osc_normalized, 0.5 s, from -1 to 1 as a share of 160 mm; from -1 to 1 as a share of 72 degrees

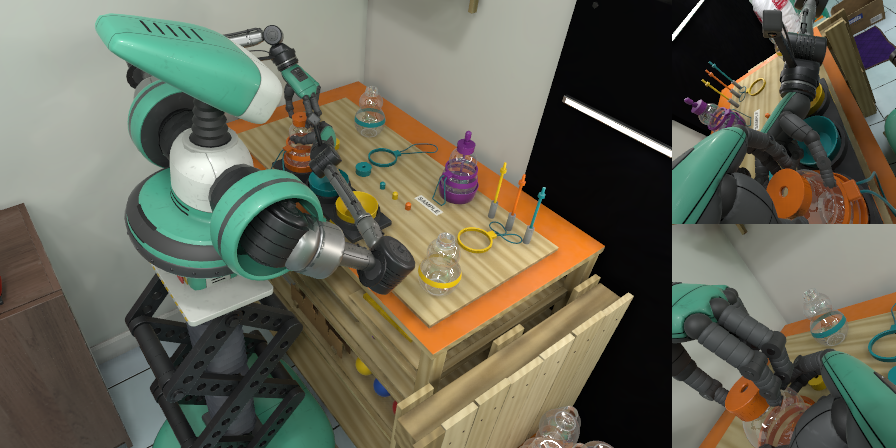R 403 262 1010, -17 93 -34, 98 18 0, 58, tips 16 10 124, 24 82 125, 7 85 125, -10 43 56, -22 42 51. L 399 272 1055, 0 1 -100, -26 97 1, 51, tips 15 -14 125, 24 -79 125, 6 -79 126, -10 -40 65, -21 -39 56. Base. Camera -295 -858 1848, 44 61 -66, 82 -57 2

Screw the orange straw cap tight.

[0.000, 0.000, 0.000, 0.000, 0.000, 0.000, 0.09, 0.000, 0.000, 0.000, 0.000, 0.000, 0.000, 0.000, 0.000, 0.000, 0.000, 0.000, 0.000, 0.000, 0.000, 0.000, 0.005, 0.001, -0.006, -0.003, 0.009, 0.750, -0.04, 0.000, 0.000, 0.000, 0.000, 0.000, 0.000, 0.000, 0.000, 0.000, 0.000, 0.000, 0.008, -0.001, 0.000, 0.010, 0.000, 0.000, 0.000]
